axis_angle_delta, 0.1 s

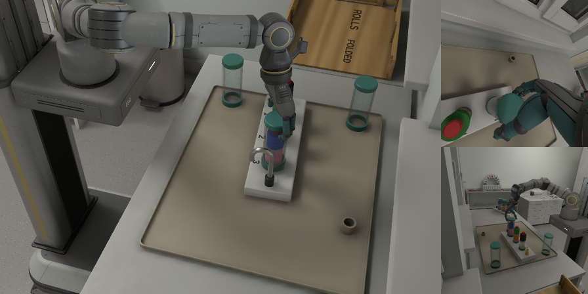R 551 -63 180, -24 31 -92, 55 -73 -39, 69, tips 13 -2 104, 20 80 106, 5 80 105. Base. Camera 680 -951 969, -20 68 -70, 96 28 0

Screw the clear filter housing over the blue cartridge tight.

position: 0.0 0.0 -0.6; rotation: 0.00 0.00 1.00 35.8; gripper: 6.0; thumb: 0.0 0.5 0.0; index: 0.0 -0.4 0.0; middle: 0.0 -0.5 0.0
base: 0.0 0.0 0.0
